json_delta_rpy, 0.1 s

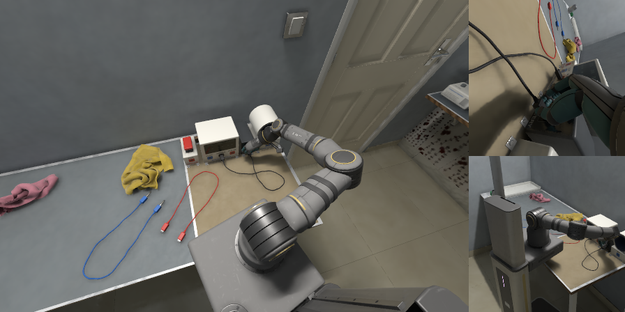R 439 -218 45, 31 -7 -95, 23 97 1, 11, tips 15 28 103, 18 51 106, 6 52 105. Base. Head -30 54. Camera 0 122 771, 51 -30 -81, -50 -86 0

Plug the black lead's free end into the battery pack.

{"arm": {"position": {"x": 2.9, "y": -1.9, "z": 0.0}, "rotation": {"roll": -0.4, "pitch": 0.0, "yaw": -0.1}, "grip": 0.00}}
